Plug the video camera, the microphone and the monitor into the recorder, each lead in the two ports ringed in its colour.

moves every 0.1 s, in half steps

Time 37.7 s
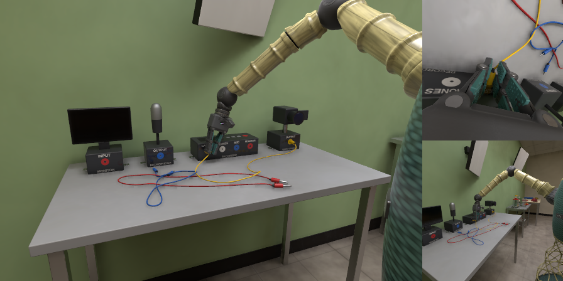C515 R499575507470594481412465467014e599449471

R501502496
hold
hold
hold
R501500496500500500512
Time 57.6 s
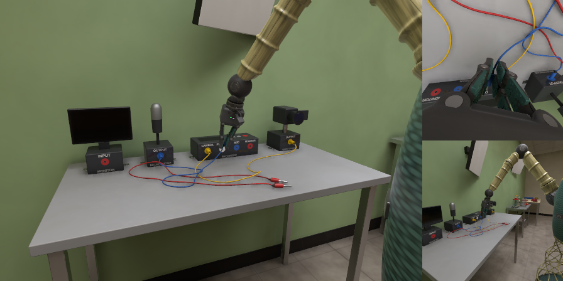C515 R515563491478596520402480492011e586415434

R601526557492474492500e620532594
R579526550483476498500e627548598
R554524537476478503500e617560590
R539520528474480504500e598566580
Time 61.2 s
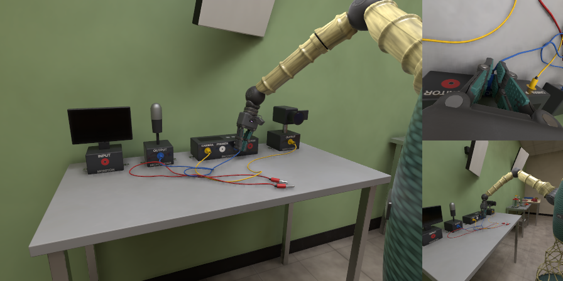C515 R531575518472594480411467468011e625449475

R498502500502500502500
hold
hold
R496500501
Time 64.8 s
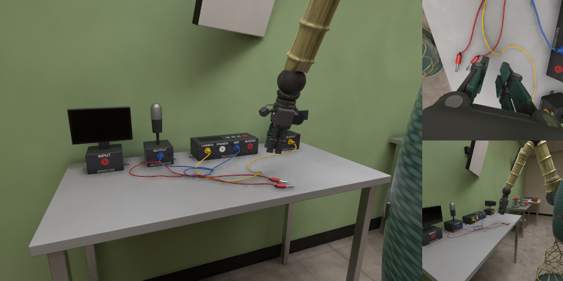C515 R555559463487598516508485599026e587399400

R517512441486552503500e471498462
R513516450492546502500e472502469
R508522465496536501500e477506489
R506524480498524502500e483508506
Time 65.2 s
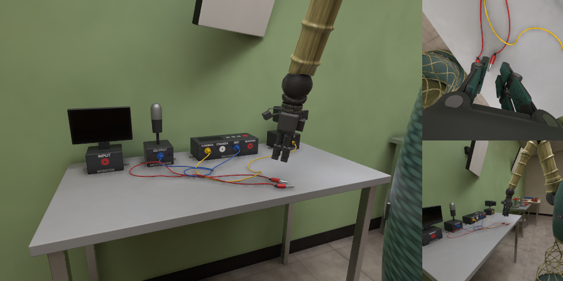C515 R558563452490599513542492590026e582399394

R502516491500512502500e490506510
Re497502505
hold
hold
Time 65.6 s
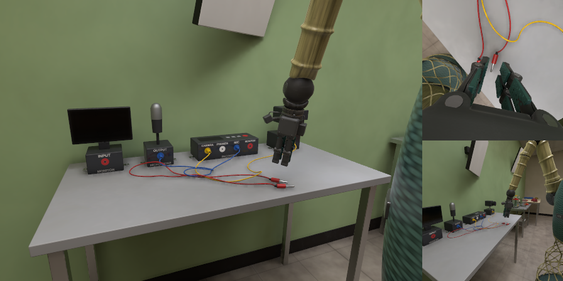C515 R558565451490598514547492588026e581399395

R492512508498500498500
R482526519493500497500
R477540526488498492500
R477548526486498491500
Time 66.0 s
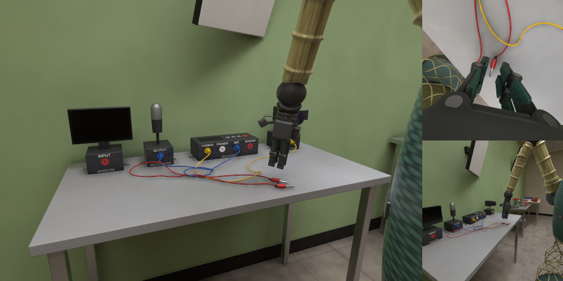C515 R555570454493599509546496589026e573404401

R480550519488500492500
R489548513490500494500
R495540507
R497534503
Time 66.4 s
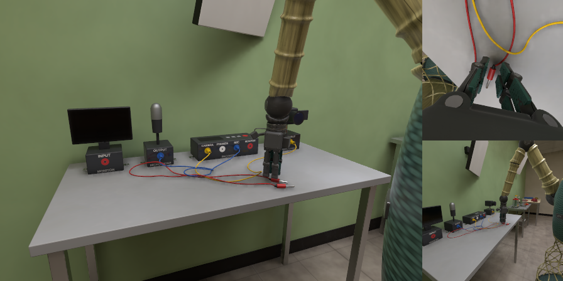C515 R552581457498600501546500589026e563413410

R500524500
R500516498
R500506498
hold
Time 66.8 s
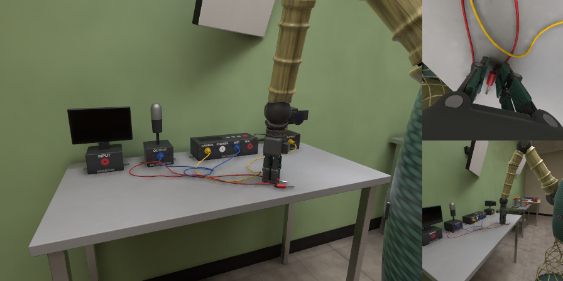C515 R552585457497600502546500589026e562415414

R500500500500500500474
hold
hold
hold
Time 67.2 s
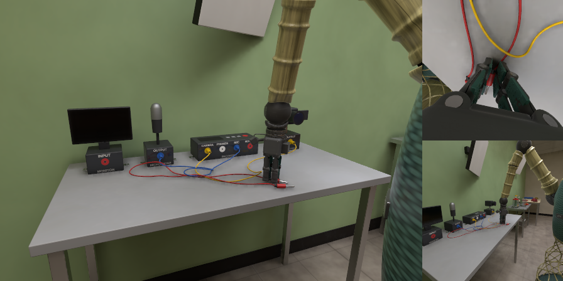C515 R552585458497600501546500589014e562416414

hold
hold
R500470502500496500500e514482480
R500442508500490502500e527464459
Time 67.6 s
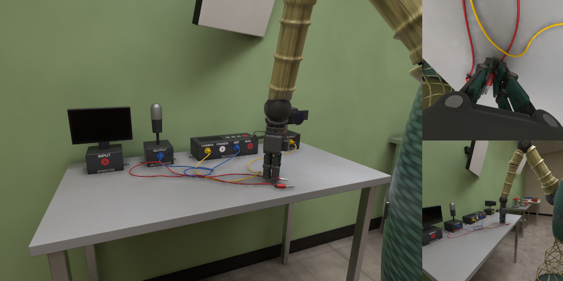C515 R552581458497600502544500590013e564414412

R503430520505472505500
R503436532512452508500
R504452544518442508500
R505466550522440507500
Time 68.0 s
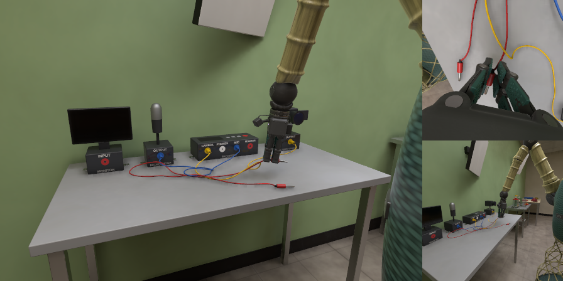C515 R553568466489599509509491599013e578405409

R504474552525438502500
R504480554526438498500
R505488556523438493500
R505494558518438488500
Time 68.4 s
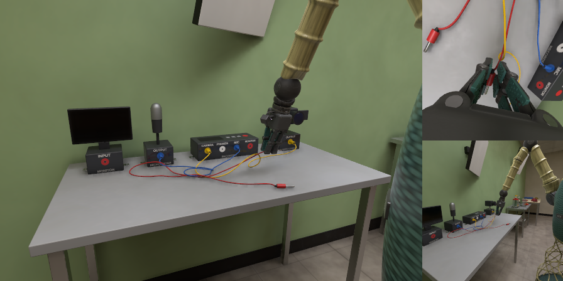C515 R554565478484597520462475589013e591403416

R505498558515436486500
R505500558513436485500
R506504560513438485500
R505508558511438485500
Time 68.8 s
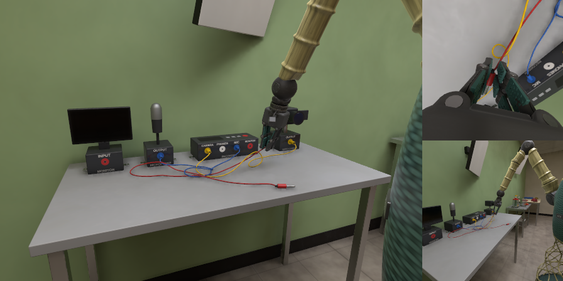C515 R555565491485596522423474558013e595406425

R503512557507436486500e547524563
R502514555504434489500e566532573
R502516553495436495500e582542582
R501518549488438501500e590552588
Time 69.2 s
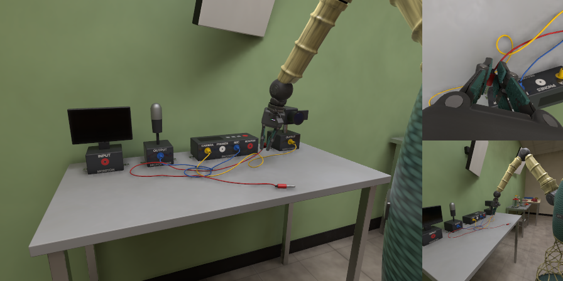C515 R555569503482597513403480514013e609414440

R498518544483440506500e592560588
R496520536482444510500e587568583
R496518528483454514500e584570573
R495514522485462516500
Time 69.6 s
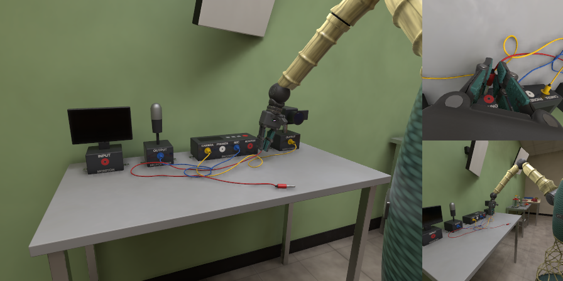C515 R554573511473596491407471479013e627428458

R494512520492470512500
R496512517498480509500
R494506508
R498500500500498500500
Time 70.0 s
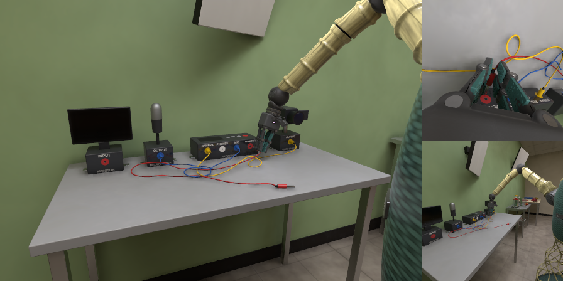C515 R553575514469594485412466468013e636437466

hold
hold
hold
hold
R496500501
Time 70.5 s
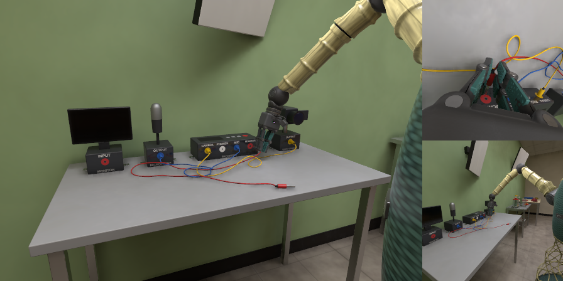C515 R553575514469594485412466468013e636437466

R492502502500498500500
R491502504
R489502507
R492500508
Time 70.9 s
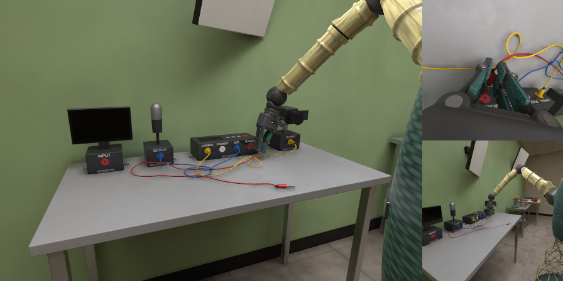C515 R551575515470594485412466467013e634438467

R494500508
R495500507
R496500509
R496498509
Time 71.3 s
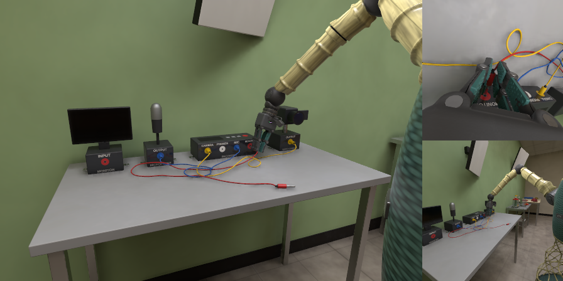C515 R550576517470594485412466467013e633440468

R496498509
R495498507
R494498512
R494500512
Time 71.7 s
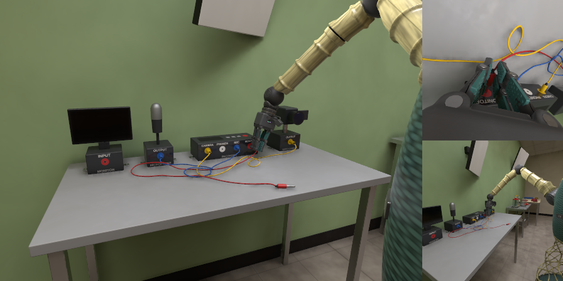C515 R550575520470594485412466467013e633440469

R496500509
R495500507
R494500510
R494500512
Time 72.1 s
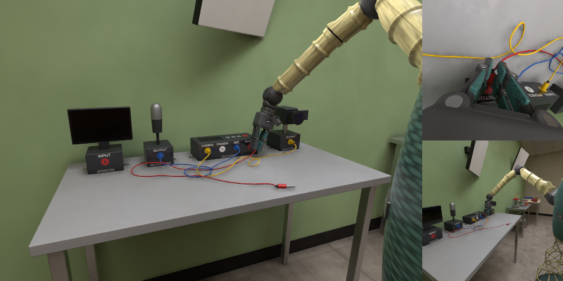C515 R549575522470594485412466467013e632441470

R494500512
R494500512
R494500512
R493500516
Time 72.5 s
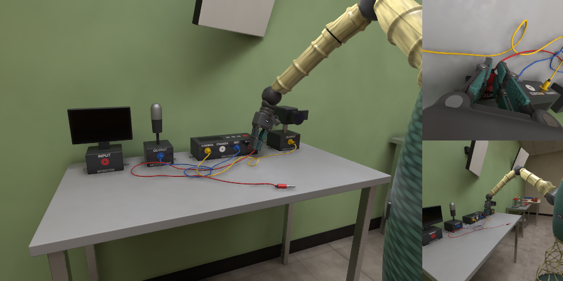C515 R548575523470594485412466467013e631442470

R493500516
R491500516502500502500
R491500516
R493500514
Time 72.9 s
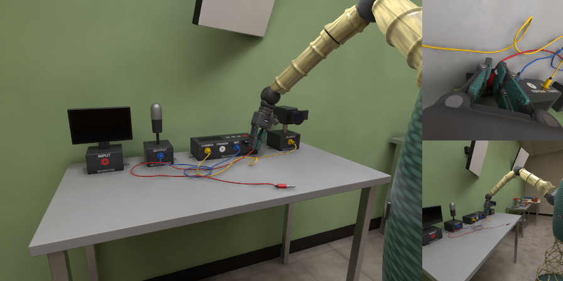C515 R548575525470594484412466467013e630443471

R491500516
R490500519
R490500521
R498502502500500500500
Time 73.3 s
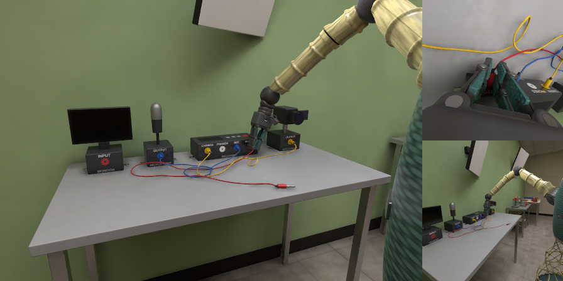C515 R547575525470594483412466467014e630444472

R498502502502500502500
hold
hold
hold
hold
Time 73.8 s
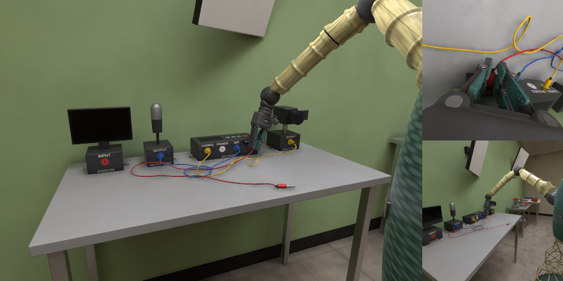C515 R548575525470594483412466467013e630444471

R498500498504502501500
R499500496
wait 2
R499498496
hold
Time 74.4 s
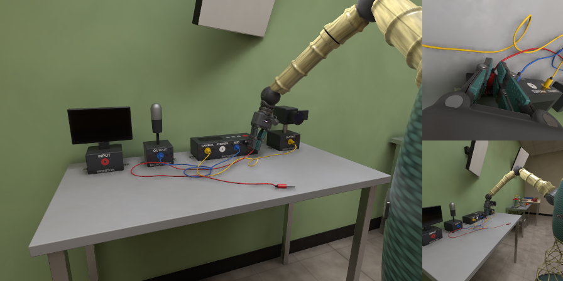C515 R547576525470594485412466467013e630443471

hold
R500498498500500502512
hold
hold
R503494497
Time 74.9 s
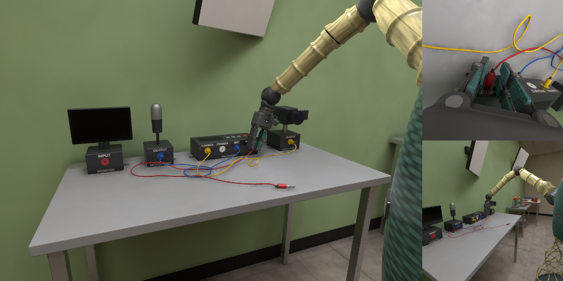C515 R547575525469594485412466467026e631443471

R510478491502504498500
R518460481503512495500
R520456469512522489500
R516464463521532485500e442410425
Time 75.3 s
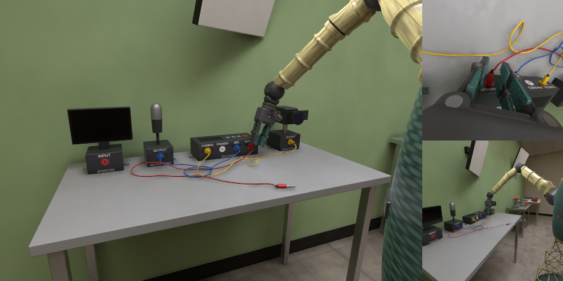C515 R551569521472595491408470474026e629433463

R511472460523538484500e421412416
R511478458522540489500
R512480456523544493500
R514480444519550496500
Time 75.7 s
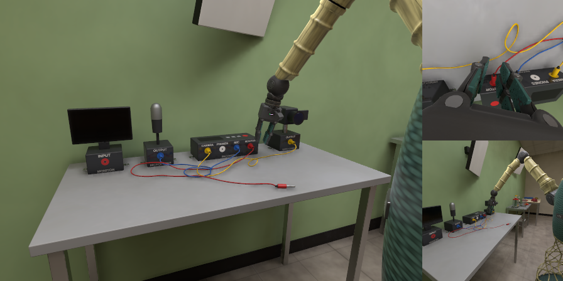C515 R554564513480597516402480500026e610415443

R512480427515556501500
R512480417504558509500
R511484415495558513500
R512488411489558515500
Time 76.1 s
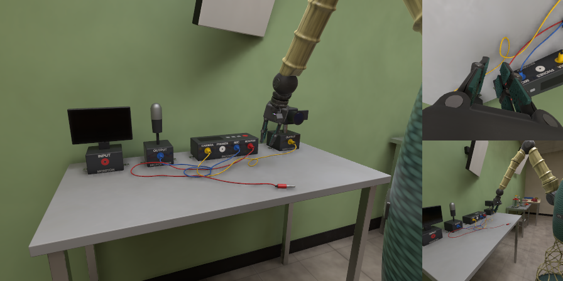C515 R557560495485595527412475541026e595405422

R509490406487558515500
R506490400485556514500
R506492400480556513500
R506496402475554508500
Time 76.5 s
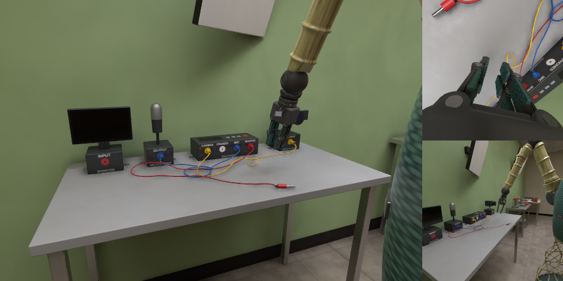C515 R559558474486596523442473577026e592399406

R504500403472554504500
R502504401472554502500
R502506403475552500500
R503512413484548500500
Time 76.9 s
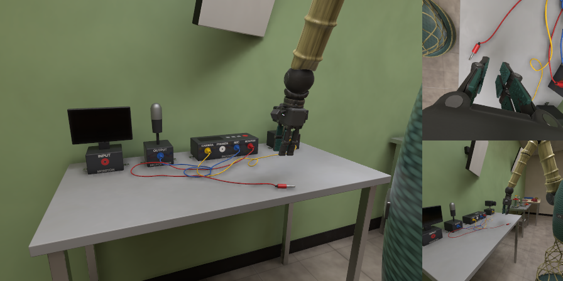C515 R561559453491599509479489597026e583397391

R499518426491542498500
R498526447496530499500
R497530468498520500500
R501520485498510500500
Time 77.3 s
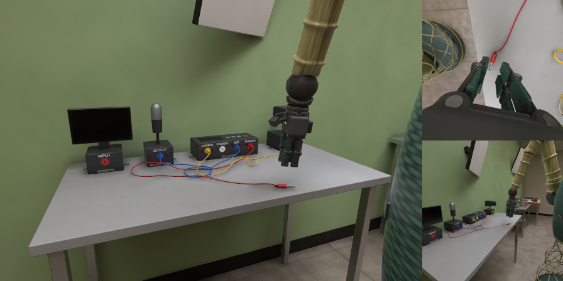C515 R561564441494599508504492600026e576399386

hold
hold
R498498500500500500500
R497502503
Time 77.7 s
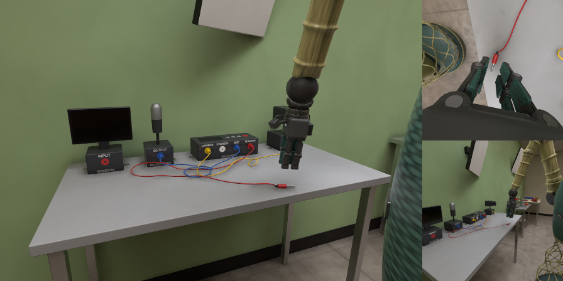C515 R561565440494600508505493600026e576399386

R489514505498500498500
R479528509496500499500
R474542512493500497500e472528556
R474548514491500498500e467534561
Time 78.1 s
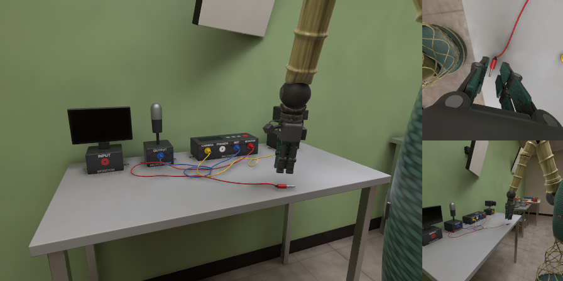C515 R558569442495600505505495600026e571403393

R482548510491498498500e469534561
R489546505e478530558
R494540501498500498500e489524552
R498532500e495520542
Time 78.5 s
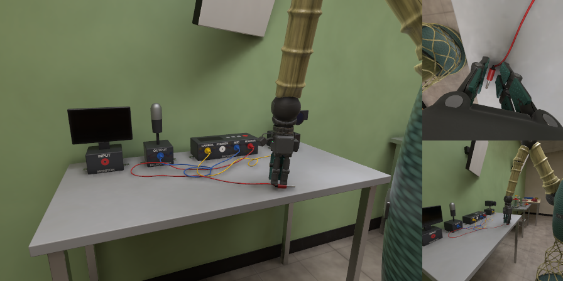C515 R554581444497600500505500600026e565410405

R500522498e501514531
R500514498e503508520
Re500504510
hold
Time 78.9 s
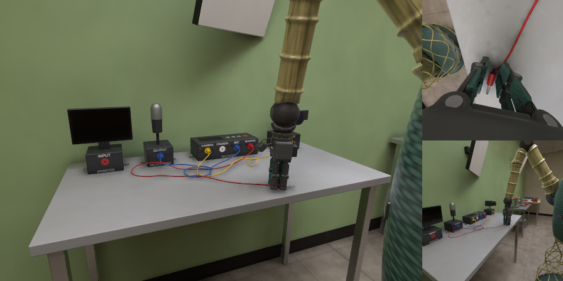C515 R554584444497600500505500600026e565412410

R500500500
R500500500500500500474
hold
hold
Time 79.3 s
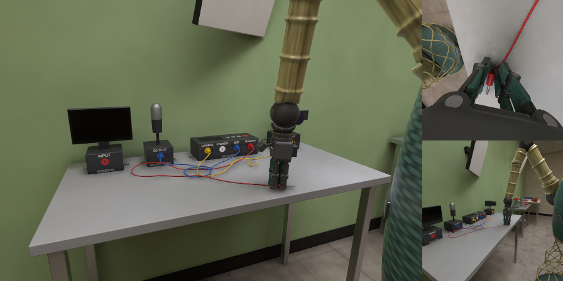C515 R554584444497600500505500600021e565412410

hold
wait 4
R500500500
hold
hold
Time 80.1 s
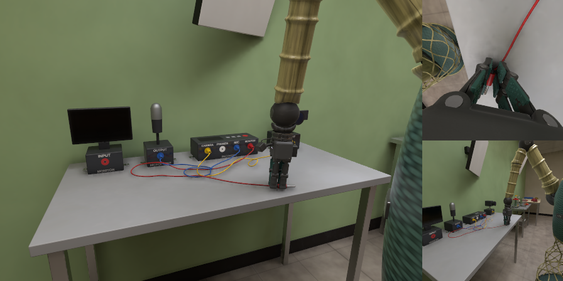C515 R554584444497600500505500600014e565412410

R494474499500498500500
R480446501500494502500
R451434501503482505500
R423440503508468508500
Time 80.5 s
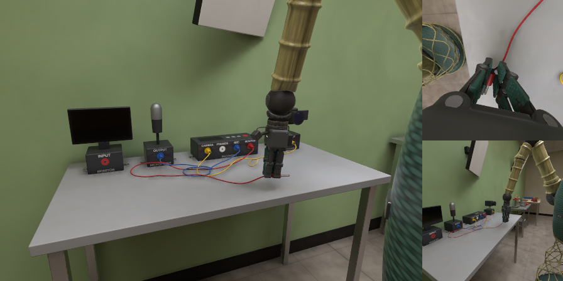C515 R546573444494600501495498600014e566407399

R399454509513460513500
R385466510516458515500
R381474509518458514500
R379480507520460514500
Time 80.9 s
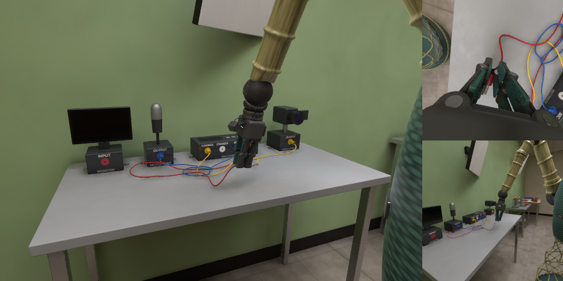C515 R522566446483598510465485592014e566405393

R377486508517460511500
R377490510514462507500
R377494510513462505500
R377496508511462504500
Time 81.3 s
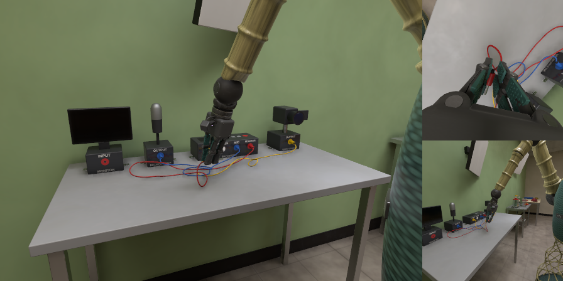C515 R495564448476596514441474576014e559409392

R379500507509464502500
R379502509508464500500
R377504510510462500500
R377504510511460502500
